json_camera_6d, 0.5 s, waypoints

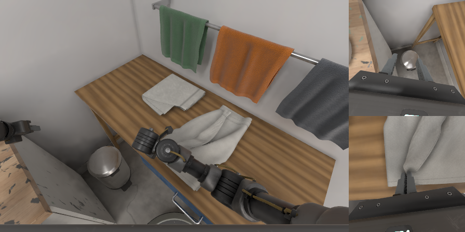R -54 158 720, 20 36 91, 81 46 -36, 4. L -606 61 662, -21 8 97, 93 -29 22, 50. Base. Head 0 52. Camera 1519, 0 -61 -79
{"right": {"position": [-0.054, 0.158, 0.720], "rotation": [0.551, -0.811, 0.197, 0.810, 0.462, -0.361], "gripper": 0.004}, "left": {"position": [-0.606, 0.061, 0.662], "rotation": [-0.298, -0.955, 0.015, 0.932, -0.287, 0.222], "gripper": 0.050}, "base": [0.000, 0.000, 0.000], "head": [0.001, 0.909]}

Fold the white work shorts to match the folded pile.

{"right": {"position": [-0.056, 0.155, 0.720], "rotation": [0.557, -0.806, 0.198, 0.806, 0.469, -0.361], "gripper": 0.015}, "left": {"position": [-0.606, 0.061, 0.662], "rotation": [-0.298, -0.955, 0.015, 0.932, -0.287, 0.222], "gripper": 0.050}, "base": [0.000, 0.000, 0.000], "head": [0.001, 0.909]}
